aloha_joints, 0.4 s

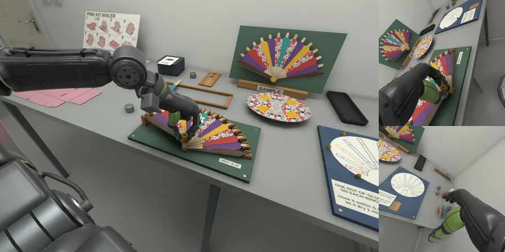R joints 143 63 -97 85 97 -98 22, 439 -385 1163, 0 0 -100, 100 0 0, 96, tips 15 -12 123, 21 106 124, 4 106 125, -13 107 122, -28 104 102. L joints 0 109 13 131 107 -50 10, 365 260 934, 0 0 -100, -82 57 0, 11, tips 15 -32 124, 24 -57 125, 6 -60 125, -10 -42 56, -22 -41 51. Torso joints 273. Base. Head 35 40. Camera 90 50 1252, 63 44 -64, 58 -82 0
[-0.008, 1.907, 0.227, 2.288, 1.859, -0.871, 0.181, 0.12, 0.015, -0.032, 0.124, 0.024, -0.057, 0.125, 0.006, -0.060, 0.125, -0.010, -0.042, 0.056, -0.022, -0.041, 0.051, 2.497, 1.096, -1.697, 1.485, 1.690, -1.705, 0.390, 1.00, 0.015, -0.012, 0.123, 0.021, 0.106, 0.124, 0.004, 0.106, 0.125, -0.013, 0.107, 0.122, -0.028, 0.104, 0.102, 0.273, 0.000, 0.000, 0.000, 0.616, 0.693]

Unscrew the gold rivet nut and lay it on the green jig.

[-0.029, 2.233, 0.230, 2.442, 1.502, -0.865, 1.250, 0.00, 0.018, -0.045, 0.120, 0.023, -0.050, 0.123, 0.006, -0.054, 0.123, -0.011, -0.042, 0.056, -0.022, -0.042, 0.051, 2.497, 1.096, -1.697, 1.486, 1.689, -1.705, 0.390, 1.00, 0.015, -0.012, 0.123, 0.021, 0.106, 0.124, 0.004, 0.106, 0.125, -0.013, 0.107, 0.122, -0.028, 0.104, 0.102, 0.273, 0.000, 0.000, 0.000, 0.616, 0.693]
